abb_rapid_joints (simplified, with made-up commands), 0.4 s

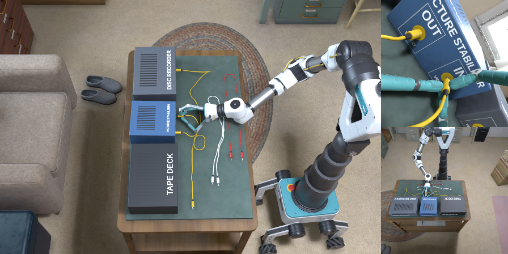R joints 9 33 -38 86 -47 -36 151, 691 -288 45, 94 -13 -32, 4 -88 48, 7, tips 0 -8 165, 12 7 166, -7 2 166. Torso joints 435. Base. Camera 778 775 1785, -7 -50 -86, -99 11 2
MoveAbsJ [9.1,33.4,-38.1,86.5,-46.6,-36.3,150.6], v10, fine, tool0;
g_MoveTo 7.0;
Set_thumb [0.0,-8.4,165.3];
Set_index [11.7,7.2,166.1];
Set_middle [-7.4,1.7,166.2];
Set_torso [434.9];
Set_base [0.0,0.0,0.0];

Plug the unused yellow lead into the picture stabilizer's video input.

MoveAbsJ [9.3,33.1,-38.0,85.9,-46.7,-36.0,150.5], v10, fine, tool0;
g_MoveTo 0.0;
Set_thumb [0.0,-4.4,163.2];
Set_index [6.9,4.2,163.1];
Set_middle [-1.6,-2.7,162.3];
Set_base [-0.1,0.1,0.0];
